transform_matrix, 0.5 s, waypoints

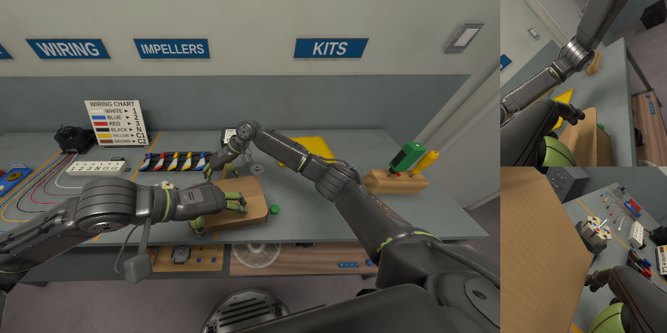R 528 0 73, 0 -1 -100, 6 100 -1, 96, tips 15 -11 123, 24 104 125, 6 104 125, -10 41 66, -21 39 60. L 297 11 189, 7 -24 -97, -25 93 -25, 96, tips 15 10 123, 24 -104 125, 7 -104 125, -10 -40 66, -21 -39 59. Base. Head -12 46. Camera 102 -16 568, 68 -14 -72, -21 -98 0
right matrix: -0.998 0.065 -0.004 0.528 0.065 0.998 -0.008 0.000 0.003 -0.008 -1.000 0.073; gripper: 0.096; thumb: 0.015 -0.011 0.123; index: 0.024 0.104 0.125; middle: 0.006 0.104 0.125; ring: -0.010 0.041 0.066; little: -0.021 0.039 0.060
left matrix: -0.965 -0.252 0.068 0.297 -0.261 0.934 -0.243 0.011 -0.002 -0.252 -0.968 0.189; gripper: 0.096; thumb: 0.015 0.010 0.123; index: 0.024 -0.104 0.125; middle: 0.007 -0.104 0.125; ring: -0.010 -0.040 0.066; little: -0.021 -0.039 0.059
base: 0.000 0.000 0.000
head: -0.208 0.803

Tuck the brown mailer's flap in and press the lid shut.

right matrix: -0.998 0.064 -0.004 0.528 0.064 0.998 -0.008 0.000 0.003 -0.009 -1.000 0.073; little: -0.022 0.040 0.059
left matrix: -0.968 -0.239 0.070 0.298 -0.249 0.937 -0.243 0.011 -0.007 -0.253 -0.967 0.159; middle: 0.007 -0.105 0.125; little: -0.021 -0.039 0.060
